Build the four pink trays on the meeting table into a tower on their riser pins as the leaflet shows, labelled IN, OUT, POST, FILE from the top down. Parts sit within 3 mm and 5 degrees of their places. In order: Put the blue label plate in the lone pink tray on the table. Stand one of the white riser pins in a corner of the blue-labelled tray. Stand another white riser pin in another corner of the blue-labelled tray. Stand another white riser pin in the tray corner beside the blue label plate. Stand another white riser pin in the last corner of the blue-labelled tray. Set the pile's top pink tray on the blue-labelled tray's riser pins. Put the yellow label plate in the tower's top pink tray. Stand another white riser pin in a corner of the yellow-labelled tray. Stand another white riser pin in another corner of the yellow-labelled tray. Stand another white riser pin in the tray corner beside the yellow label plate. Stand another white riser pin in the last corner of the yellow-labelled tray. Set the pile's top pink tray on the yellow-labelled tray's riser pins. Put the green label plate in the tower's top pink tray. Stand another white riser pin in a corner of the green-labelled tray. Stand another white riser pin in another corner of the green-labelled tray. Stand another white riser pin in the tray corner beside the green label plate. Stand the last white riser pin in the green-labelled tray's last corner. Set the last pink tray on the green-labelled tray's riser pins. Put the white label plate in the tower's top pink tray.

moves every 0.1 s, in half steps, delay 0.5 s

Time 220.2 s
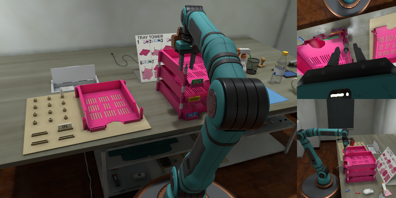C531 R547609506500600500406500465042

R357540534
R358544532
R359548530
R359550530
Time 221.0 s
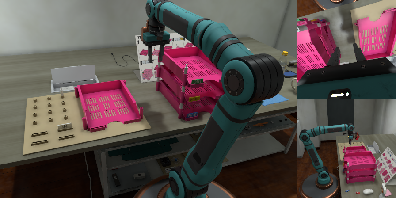C531 R505612516501600500406501465042

R361548532
R361550532
R360550533
R360550533
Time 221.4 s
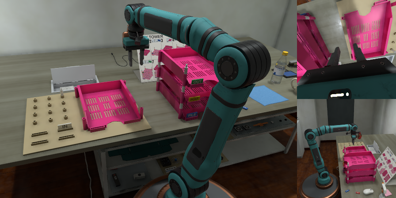C531 R486619521501600500406501465042

R360550533
R361550532
R361550532
R361548532
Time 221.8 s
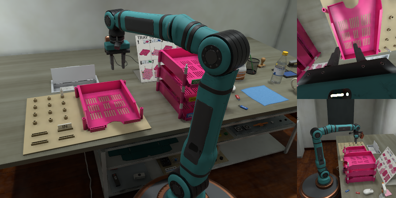C531 R464626526501600500406501465042

R362550533
R362550533
R364552534
R365556532
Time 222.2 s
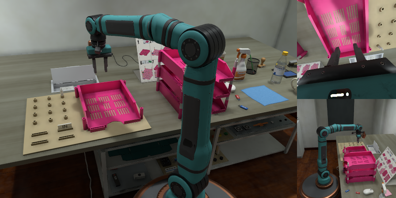C531 R441634531501600500406501465042

R368560531
R375566529
R387570527
R418566521
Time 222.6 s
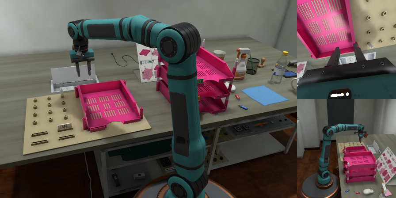C531 R416644537501600500406501465042

R446558513
R475538505
hold
hold
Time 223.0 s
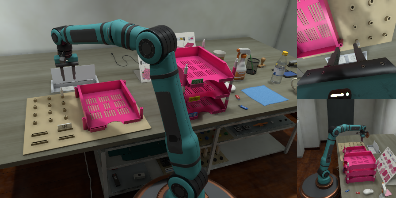C531 R398652541501600500406501465042

hold
hold
hold
hold
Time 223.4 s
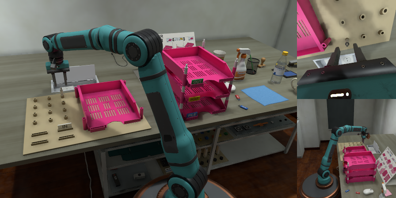C531 R388662543501600500406500465042

R504496500
hold
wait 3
R503512499
R503530499
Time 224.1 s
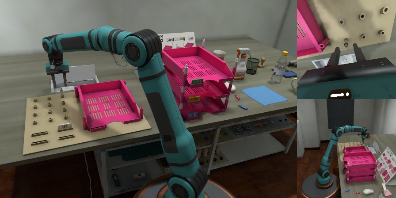C531 R388662544500600500406500465042

R503550499
R503560499
R503556499
R504544498
R503526499
